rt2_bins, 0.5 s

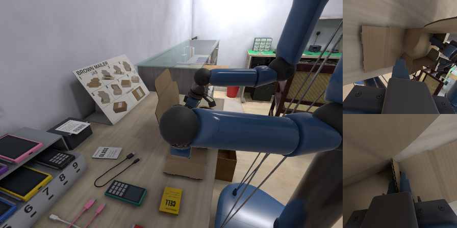R 460 -107 838, 28 -5 -96, -9 -100 2, 7. L 381 195 924, 14 -63 -76, 8 -76 64, 0. Base. Camera 266 567 1266, 34 -79 -51, -93 -37 -3

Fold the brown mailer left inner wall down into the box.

0 128 127 129 151 132 128 255 120 181 99 89 125 128 255 128 128 128
